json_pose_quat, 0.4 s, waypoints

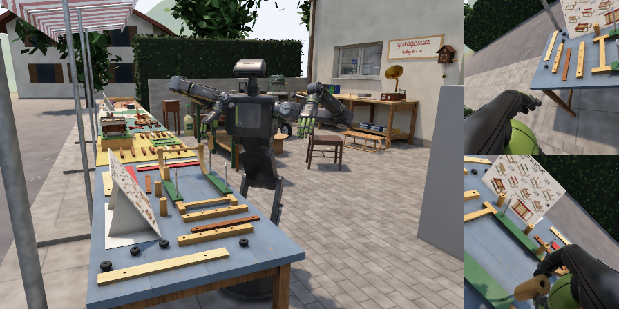R 364 -115 252, 0 0 -100, 82 -57 0, 20, tips 9 28 124, 24 63 125, 7 63 126, -10 44 56, -22 42 50. L 383 386 311, 0 -1 -100, -100 9 0, 96, tips 15 12 123, 21 -106 124, 4 -106 125, -13 -107 122, -28 -104 102. Base. Camera 1860 657 592, -89 -38 -25, -39 92 0
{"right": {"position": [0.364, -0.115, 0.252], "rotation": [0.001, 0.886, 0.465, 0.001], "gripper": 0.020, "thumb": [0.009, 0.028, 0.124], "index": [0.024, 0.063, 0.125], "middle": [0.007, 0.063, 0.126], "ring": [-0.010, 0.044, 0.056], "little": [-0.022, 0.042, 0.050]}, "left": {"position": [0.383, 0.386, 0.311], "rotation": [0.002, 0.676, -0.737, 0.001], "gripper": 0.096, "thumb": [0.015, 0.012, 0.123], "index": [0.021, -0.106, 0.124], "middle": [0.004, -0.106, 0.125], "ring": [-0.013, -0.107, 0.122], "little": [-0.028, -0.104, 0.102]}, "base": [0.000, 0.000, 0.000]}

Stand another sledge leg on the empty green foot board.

{"right": {"position": [0.364, -0.116, 0.238], "rotation": [0.009, 0.886, 0.464, 0.007], "gripper": 0.005, "thumb": [0.016, 0.057, 0.113], "index": [0.021, 0.048, 0.119], "middle": [0.007, 0.050, 0.121], "ring": [-0.010, 0.044, 0.055], "little": [-0.021, 0.040, 0.052]}, "left": {"position": [0.383, 0.385, 0.311], "rotation": [0.000, 0.676, -0.737, 0.003]}, "base": [0.000, 0.000, 0.001]}
